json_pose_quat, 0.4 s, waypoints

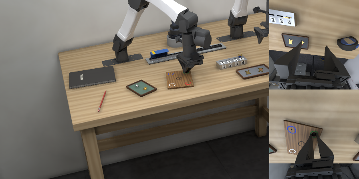R 341 -67 20, -1 0 -100, -21 98 0, 15. L 398 293 109, 2 -2 -100, 7 100 -2, 75. Camera 2049 -587 915, -87 14 -48, 22 97 -12
{"right": {"position": [0.341, -0.067, 0.020], "rotation": [0.006, 0.104, -0.995, 0.000], "gripper": 0.015}, "left": {"position": [0.398, 0.293, 0.109], "rotation": [0.012, 0.034, 0.999, -0.011], "gripper": 0.075}}

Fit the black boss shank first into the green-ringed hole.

{"right": {"gripper": 0.030}}
